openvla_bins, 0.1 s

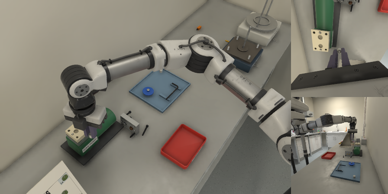R -169 110 836, 0 66 75, 95 23 -20, 12. Base. Camera 866, 3 -66 -75

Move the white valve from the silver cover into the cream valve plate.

117 124 134 128 140 141 1 128 128 128
